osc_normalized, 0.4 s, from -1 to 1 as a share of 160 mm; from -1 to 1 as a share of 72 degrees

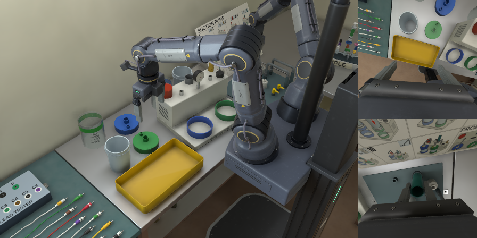R 475 -423 91, 0 0 -100, -8 -100 0, 34. L 350 378 317, 0 0 -100, 17 -99 0, 110. Base. Camera -383 999 1121, 52 -54 -66, -72 -70 0

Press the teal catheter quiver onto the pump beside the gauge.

[-0.002, 0.000, -0.004, 0.000, -0.005, 0.000, 0.48, 0.000, 0.000, 0.000, 0.000, 0.000, 0.000, -1.00, 0.000, 0.000, 0.000]
